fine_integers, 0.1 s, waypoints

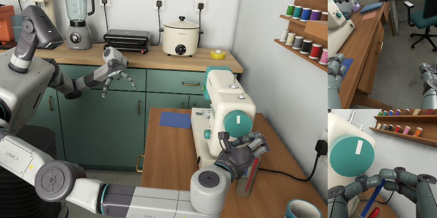R 973 -306 212, 62 77 14, 63 -60 50, 0, tips 0 -10 129, 12 4 128, -12 9 131. L 520 219 110, 28 -85 -46, -93 -12 -34, 126, tips 0 75 145, 12 -74 147, -12 -74 147. Camera 710 -945 596, 2 90 -44, 100 1 6
97292,-30605,21229,-14331,-12357,-21530,0,0,-966,12886,1152,370,12845,-1151,851,13077,51973,21912,11022,16018,-17372,13127,12610,0,7515,14544,1152,-7409,14653,-1151,-7409,14653

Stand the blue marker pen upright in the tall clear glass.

97514,-30123,17453,-14327,-12351,-21553,66,0,-700,12690,1152,347,12828,-1151,239,12780,51994,22020,11019,15985,-17375,13127,12610,0,7516,14543,1152,-7410,14652,-1151,-7410,14652
